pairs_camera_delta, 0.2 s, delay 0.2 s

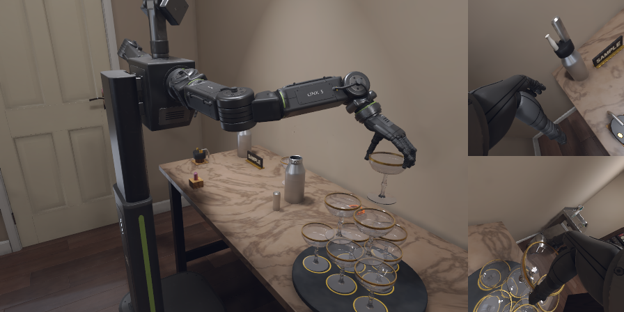R 389 9 864, 8 95 31, 75 15 -65, 81, tips 6 -12 102, 20 90 104, 3 87 103, -13 82 101, -24 97 79. L -163 -223 1847, 2 94 35, -87 18 -45, 81, tips 13 10 103, 18 -89 104, 3 -90 105, -11 -90 102, -24 -88 86. Base. Camera 675, -2 -94 -35

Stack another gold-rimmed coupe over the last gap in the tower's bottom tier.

R: position x=+2 y=+64 z=+27 rotation rx=+0.0 ry=+0.0 rz=+0.1 grip=-6 thumb thumb_x=+0 thumb_y=+20 thumb_z=+4 index index_x=+0 index_y=-5 index_z=+2 middle middle_x=-1 middle_y=-7 middle_z=+1 ring ring_x=+1 ring_y=-8 ring_z=+1 little little_x=+1 little_y=+0 little_z=+0 | L: position x=+0 y=+0 z=+0 rotation rx=-0.1 ry=+0.0 rz=+0.0
